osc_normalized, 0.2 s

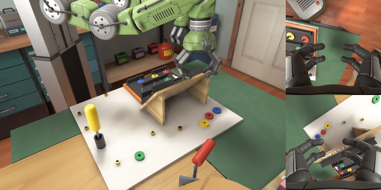R 608 -212 187, 4 -11 -99, -93 -36 1, 43, tips 18 -30 131, 18 29 131, -18 29 130, -18 -29 131. L 507 166 148, 0 0 -100, 51 86 0, 39, tips 18 28 131, 18 -28 131, -18 -28 131, -18 28 131. Base. Camera 636 -791 529, -29 76 -59, 95 31 -7

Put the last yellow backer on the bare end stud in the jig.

[0.183, -0.191, -0.109, -0.071, -0.017, -0.177, 0.32, 0.000, 0.000, 0.000, 0.000, 0.000, 0.000, 0.000, 0.000, 0.000, 0.000, 0.000, 0.000, 0.000, 0.000, 0.000, 0.000, 0.000, 0.000, 0.38, 0.000, 0.000, 0.000, 0.000, 0.000, 0.000, 0.000, 0.000, 0.000, 0.000, 0.000, 0.000, 0.000, 0.000, 0.000]
